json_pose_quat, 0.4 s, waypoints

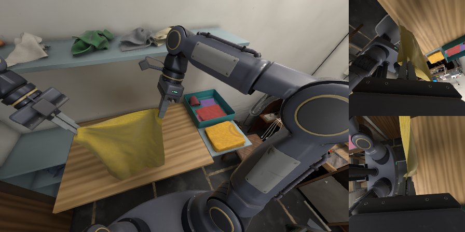R 358 -62 1251, -20 38 -91, 98 1 -21, 2. L 364 207 1254, -19 -42 -89, 76 -63 14, 2. Base. Camera 49 -22 1571, 65 -19 -73, -28 -96 0
{"right": {"position": [0.358, -0.062, 1.251], "rotation": [0.210, -0.702, -0.678, -0.060], "gripper": 0.002}, "left": {"position": [0.364, 0.207, 1.254], "rotation": [0.158, 0.886, 0.398, -0.178], "gripper": 0.002}, "base": [0.000, 0.000, 0.000]}

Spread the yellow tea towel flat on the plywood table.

{"right": {"position": [0.324, -0.064, 1.248], "rotation": [0.272, -0.704, -0.656, -0.020], "gripper": 0.000}, "left": {"position": [0.331, 0.208, 1.254], "rotation": [0.168, 0.828, 0.460, -0.273], "gripper": 0.003}}
